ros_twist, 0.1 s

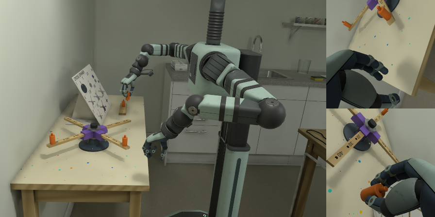R 418 -253 183, 1 0 -100, 79 62 0, 14, tips 13 26 104, 20 52 105, 4 53 105, -8 36 47. L 302 319 117, -1 1 -100, -88 48 2, 34, tips 12 -16 104, 20 -63 106, 5 -63 105, -8 -34 56. Base. Camera 397 1282 620, -11 -94 -31, -99 9 7

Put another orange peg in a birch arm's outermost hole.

right_twist: {linear: {x: -0.008, y: 0.232, z: -0.011}, angular: {x: 0.00, y: -0.02, z: 0.24}}
right_gripper: {position: 0.000}
right_thumb: {thumb_x: 0.007, thumb_y: 0.013, thumb_z: -0.011}
right_index: {index_x: -0.008, index_y: -0.013, index_z: 0.006}
right_middle: {middle_x: 0.001, middle_y: -0.012, middle_z: -0.001}
right_ring: {ring_x: 0.000, ring_y: 0.000, ring_z: 0.000}
left_twist: {linear: {x: 0.000, y: 0.000, z: 0.000}, angular: {x: 0.00, y: 0.00, z: 0.00}}
left_gripper: {position: 0.035}
left_thumb: {thumb_x: 0.000, thumb_y: 0.000, thumb_z: 0.000}
left_index: {index_x: 0.000, index_y: 0.000, index_z: 0.000}
left_middle: {middle_x: 0.000, middle_y: 0.000, middle_z: 0.000}
left_ring: {ring_x: 0.000, ring_y: 0.000, ring_z: 0.000}
cmd_vel: {linear: {x: 0.000, y: 0.000}, angular: {z: 0.00}}
